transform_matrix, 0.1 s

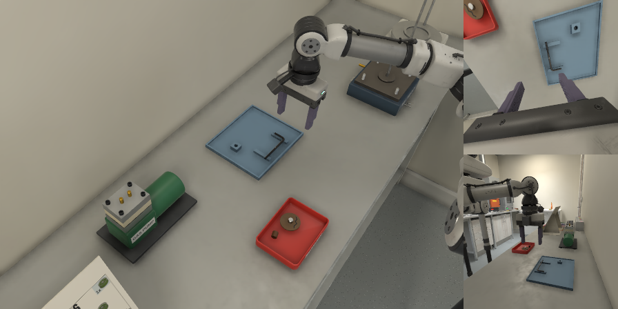R 670 -195 141, 0 0 -100, 100 -9 0, 70. Base. Camera 379 533 866, 36 -55 -75, -82 -57 3
matrix: 0.085 0.996 0.000 0.670 0.996 -0.085 0.004 -0.195 0.004 0.000 -1.000 0.141; gripper: 0.070
base: 0.000 0.000 0.000

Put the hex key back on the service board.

matrix: 0.086 0.996 -0.005 0.657 0.996 -0.086 0.004 -0.189 0.004 -0.006 -1.000 0.178; gripper: 0.077
